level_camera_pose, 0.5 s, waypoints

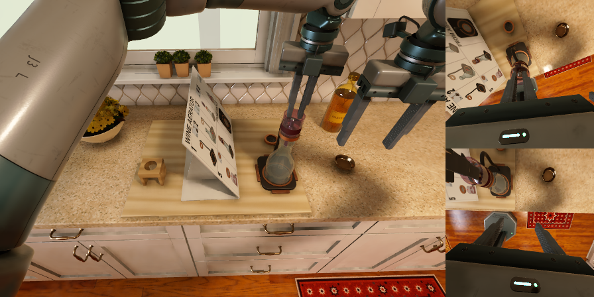R 311 316 330, 0 100 -1, 99 0 -10, 88. L 190 330 452, 0 100 0, 97 0 -23, 16. Base. Camera 626, 0 72 70, 100 0 0
R578579332500600499599500490088 L547582363500600500597500477016 B500500500

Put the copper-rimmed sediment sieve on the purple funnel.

R577596360500600499596500471085 L524572363500600500597500476016
